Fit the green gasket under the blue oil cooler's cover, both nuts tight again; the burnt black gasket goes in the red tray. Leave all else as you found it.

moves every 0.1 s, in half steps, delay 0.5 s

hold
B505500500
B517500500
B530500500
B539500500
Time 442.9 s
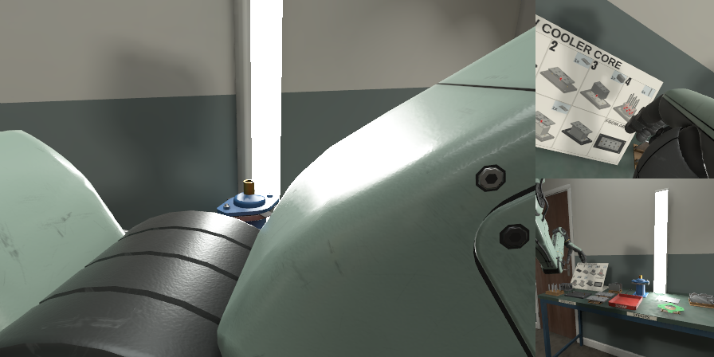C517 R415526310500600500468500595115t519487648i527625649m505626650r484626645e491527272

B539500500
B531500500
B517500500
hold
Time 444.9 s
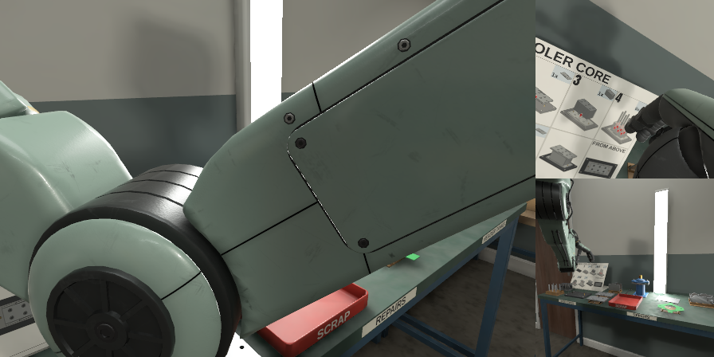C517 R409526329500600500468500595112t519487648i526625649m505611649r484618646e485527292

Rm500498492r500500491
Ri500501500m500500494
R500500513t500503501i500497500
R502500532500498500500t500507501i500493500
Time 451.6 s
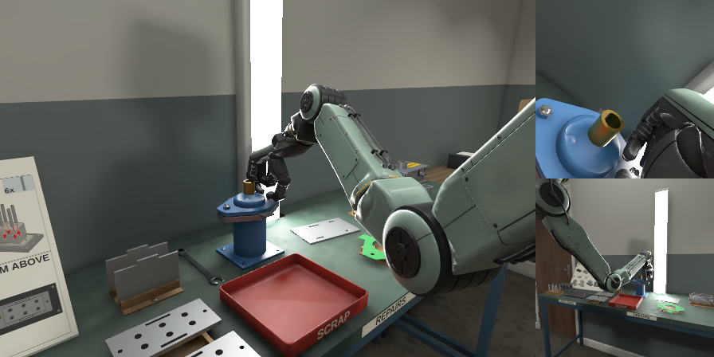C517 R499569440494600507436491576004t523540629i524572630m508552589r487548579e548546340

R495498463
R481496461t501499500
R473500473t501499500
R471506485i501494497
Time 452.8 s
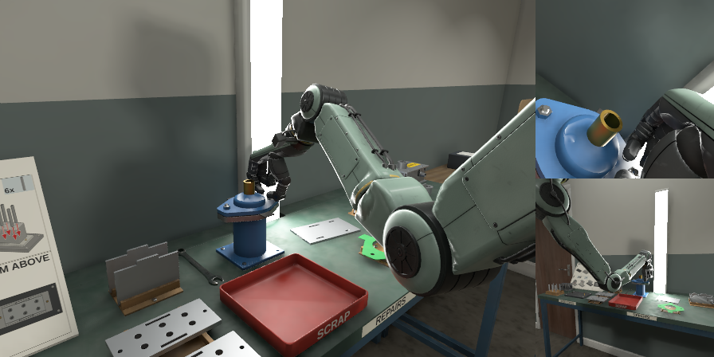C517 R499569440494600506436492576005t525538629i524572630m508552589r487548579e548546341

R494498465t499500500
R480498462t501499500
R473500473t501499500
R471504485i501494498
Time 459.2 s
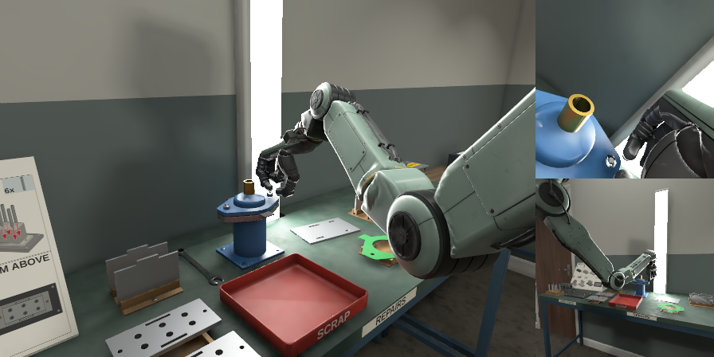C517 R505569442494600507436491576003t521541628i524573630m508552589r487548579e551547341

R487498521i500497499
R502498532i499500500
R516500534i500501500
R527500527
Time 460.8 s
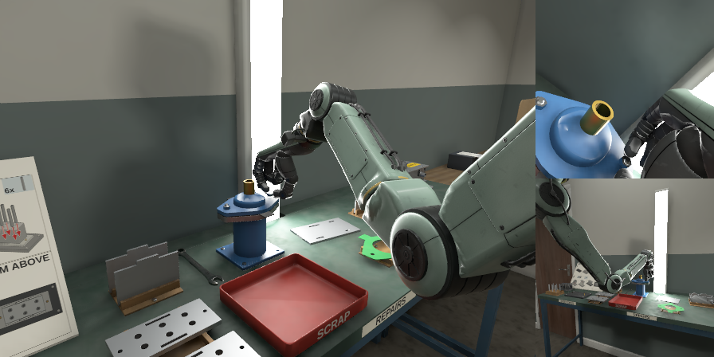C517 R501569437494600507436490576005t523540628i523577632m508552589r487548579e549549337

R535504522t494504499
R534504506t493506498
R518502483t496504499
R494498465t499501500
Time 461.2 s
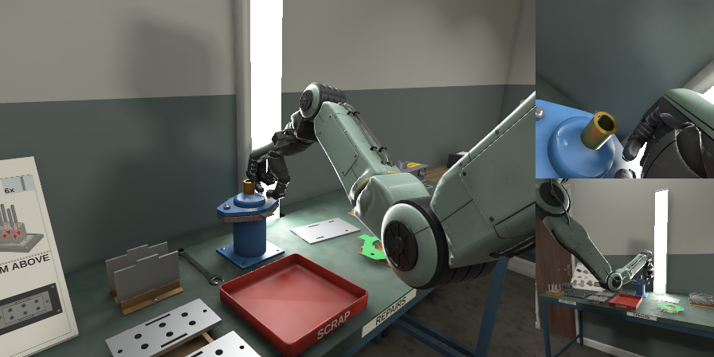C517 R499569442494600506435491576007t529536630i524573630m508552589r487548579e549546342

R479498460t500499500
R473500473i500499500
R473506487i501494498
R479504506i501493498
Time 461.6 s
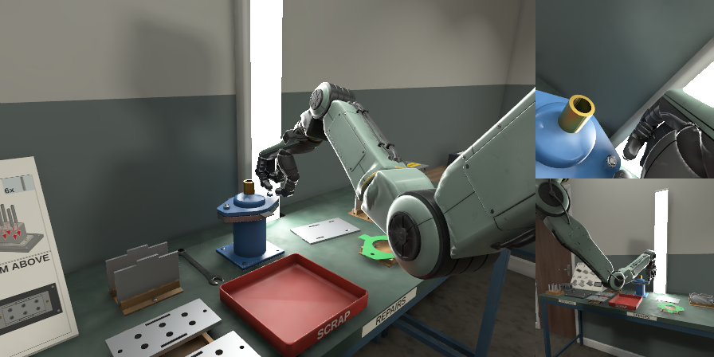C517 R505569443494600507436491576003t523540628i524573630m508552589r487548579e551547341

R489498522i500498499
R502498532
R516498534i500501500
R526500529
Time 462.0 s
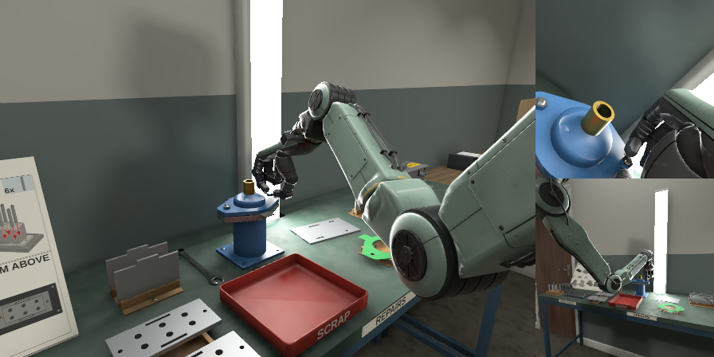C517 R500569437494600507436491576005t522540628i524575631m508552589r487548579e549549337

R531502520t495505499
R523502501t497506498
R512500476t499502499
R497498463
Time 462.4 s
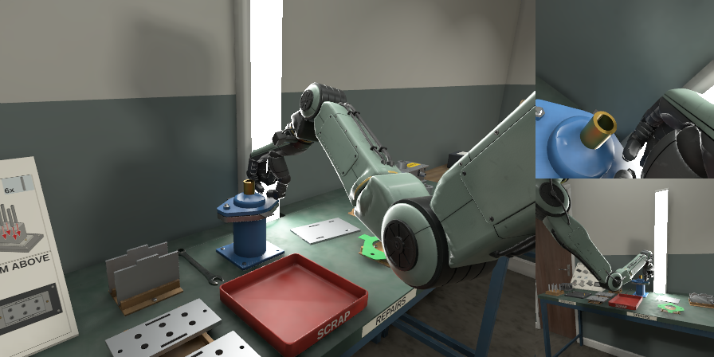C517 R499569442494600507435491576008t527535630i524573630m508552589r487548579e549546342

R484500464t501499500
R474502475
R471506485i501494498
R478504504i501494498
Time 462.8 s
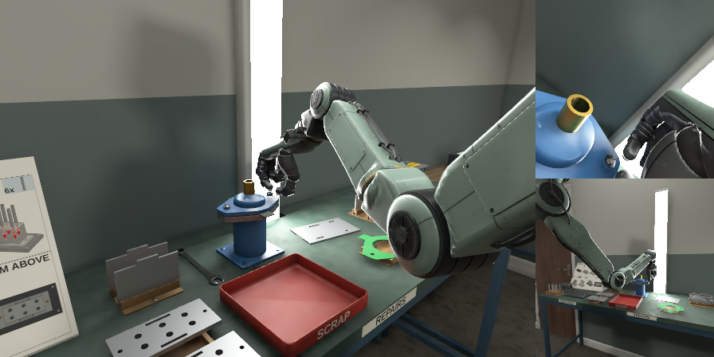C517 R505569442494600507436491576003t521541628i524573630m508552589r487548579e551547341

R489498522i500498499
R504498533
R516500534i500501501
R526500529t497502500
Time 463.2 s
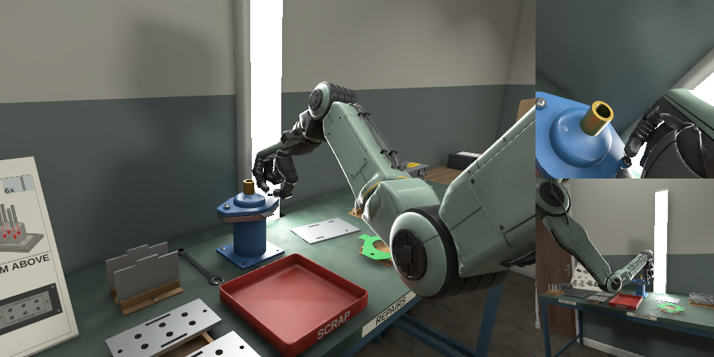C517 R501569437494600507436490576005t522540628i524576631m508552589r487548579e549549337

R533502521
R530504505t494506498
R514502481
R494498465t500501500
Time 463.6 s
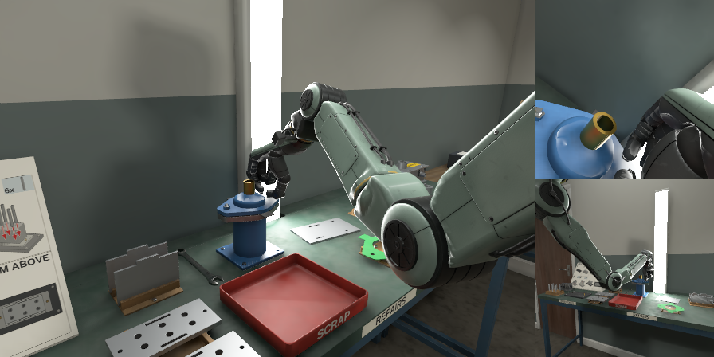C517 R499568441494600506435491576007t528536629i524573630m508552589r487548579e549546342

R481498461t501499501
R475500473i500499499
R471506485i501495497
R479504506i501494497
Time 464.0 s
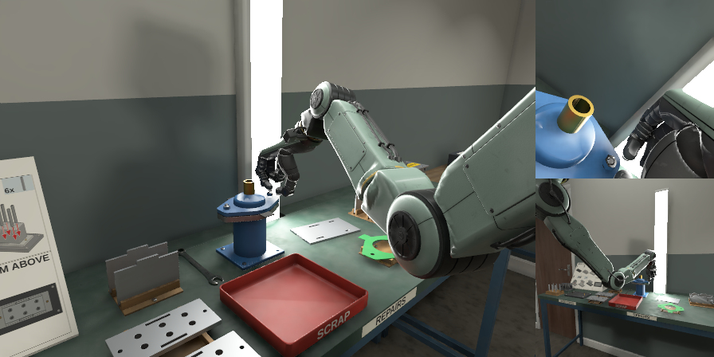C517 R505569443494600507436491576003t521540628i524573631m508552589r487548579e551547341

R488498524i500497499
R502498532i500500501
R516500534
R526500525t498502499
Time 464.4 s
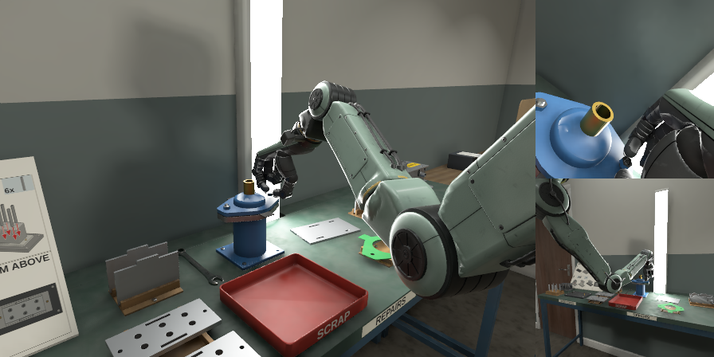C517 R500569437494600507436491576005t522540629i524575631m508552589r487548579e549549337

R529504515t496505498
R517504507t498505498
R504500499t500502500
Rt501500500
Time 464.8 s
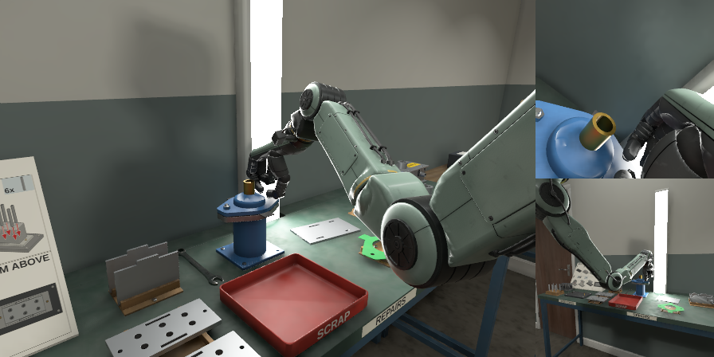C517 R500568442494600507435491576008t526535630i524573631m508552589r487548579e549545342

Rt501499500
hold
hold
R505500491
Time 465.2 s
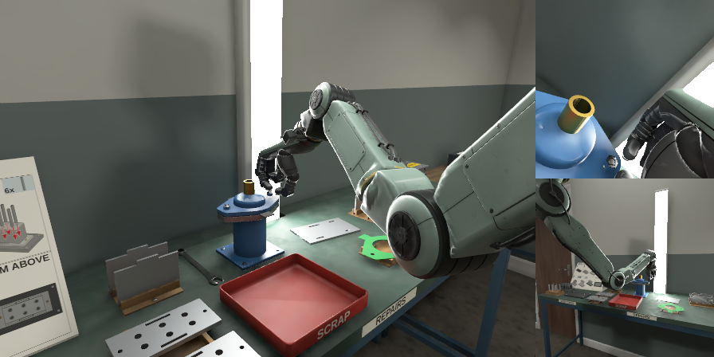C517 R504569444494600507436491576003t522540629i524573631m508552589r487548579e550545342

R508498480
R499500470
R485500466
R474502475i500498499
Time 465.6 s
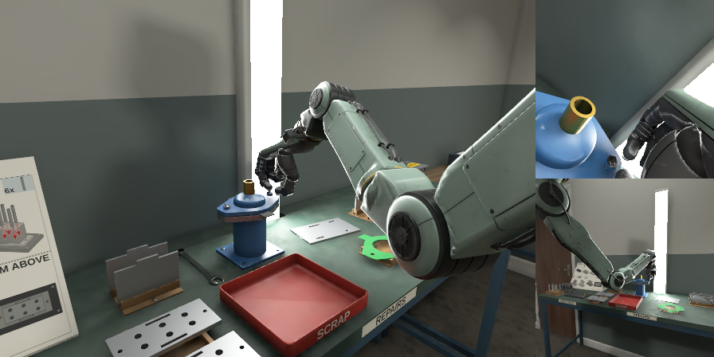C517 R504569444494600507436491576004t522540628i524573631m508552589r487548579e550545342

R469506484
R478504504i501494497
R488498524i501497499
R504500533i500499500
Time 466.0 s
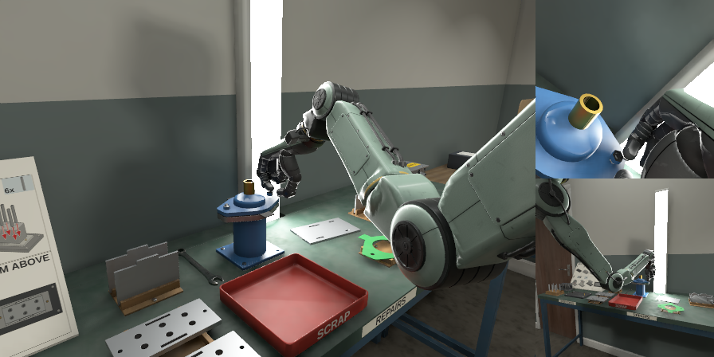C517 R503568439494599508436490576006t522540628i523578633m508552589r487548579e551549338

R516500534i500501500
R526500529t497502500i500501500
R533502521i500501500
R530504505t494506498
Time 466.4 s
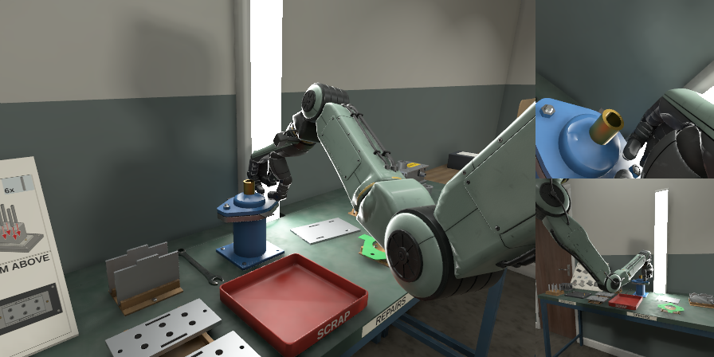C517 R498568439494600507436491576004t522539628i524572630m508552589r487548579e548547340

R517502480
R495498463t500501500
R481498461t501499500
R472500475t501499500
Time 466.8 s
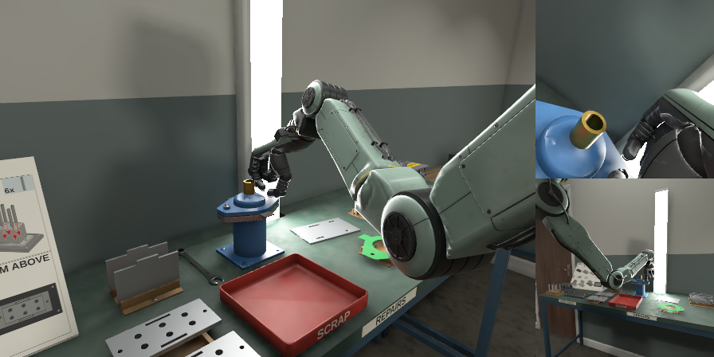C517 R503568444494600507436491576006t523538629i524573630m508552589r487548579e550545343

R471506487i501494498
R479504506i501493498
R487498521i500497499
R502498532i499500500
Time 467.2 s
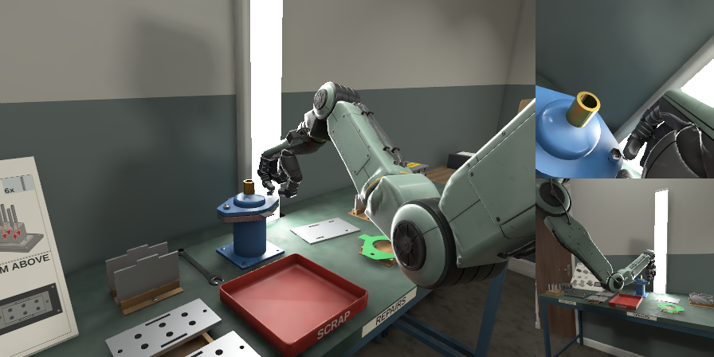C517 R504568439494599508436490576006t522540629i523578632m508552589r487548579e551549338

R516500534i500501500
R528500530
R535502522t494505499
R530502505t494506498
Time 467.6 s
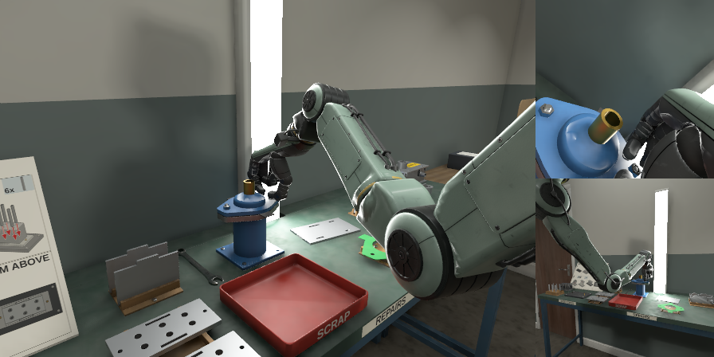C517 R499568439494600507436491576003t522539629i524572630m508552589r487548579e548547339

R515502479
R495498463t499500500
R481498461t501499500
R471500472
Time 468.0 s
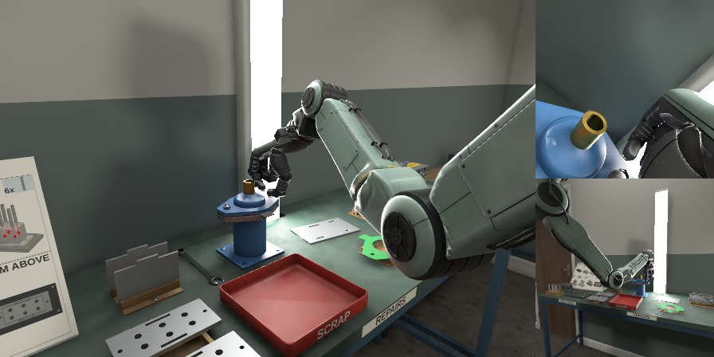C517 R503568444494600507436491576005t523538629i524573630m508552589r487548579e550545343

R467504484
R476504503i501493497
R488498524i500497499
R504498535i500500501
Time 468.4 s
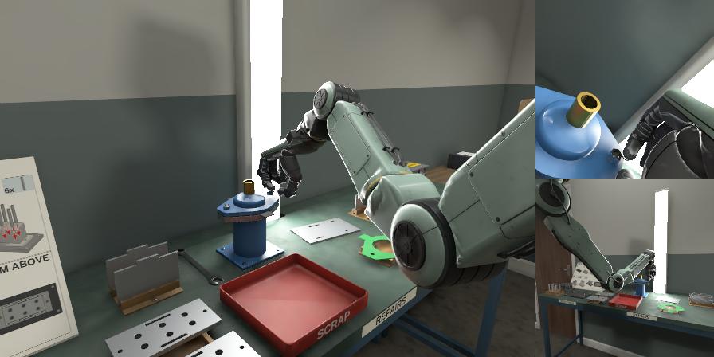C517 R504568439494599508436490576006t521540628i523579633m508552589r487548579e551549339

R518500535i500501501
R527502527
R533504521
R528502505t495506498
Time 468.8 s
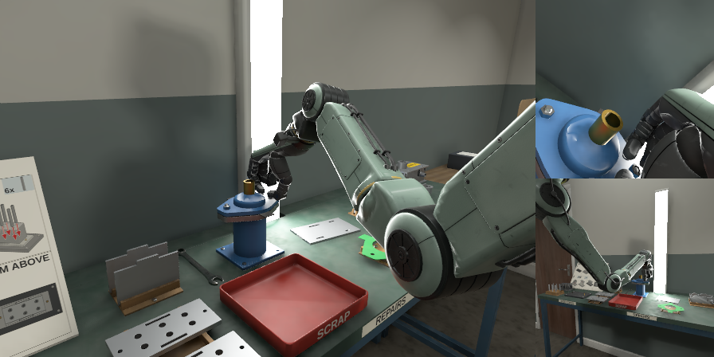C517 R498568439494600507436491576003t522540628i524572630m508552589r487548579e548547340

R514502481t498503500
R494498465t500501500
R481498461t501499500
R475500473t501499500
